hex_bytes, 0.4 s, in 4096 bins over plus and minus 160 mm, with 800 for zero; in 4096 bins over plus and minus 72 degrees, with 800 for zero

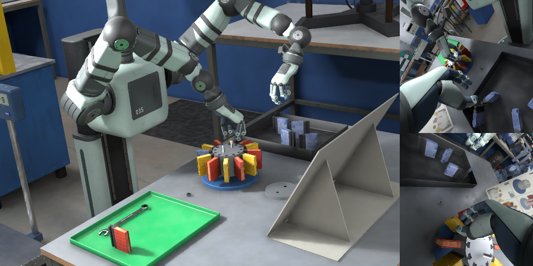R 31 681 1658, -16 98 8, 98 17 -13, 12, tips 13 27 105, 19 53 104, 3 52 103, -8 34 56. L 206 617 1780, 8 99 7, 76 -11 64, 25, tips 12 -21 104, 20 -58 105, 5 -58 105, -8 -34 55. Base. Camera 784, -3 37 93, 100 9 0

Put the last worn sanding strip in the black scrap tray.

44C5EA69B7CA854A2BBC48017D080380781D80081481B80E8008008008753C57A280081B6CCB0A800800800800800800800800800800800800800800800
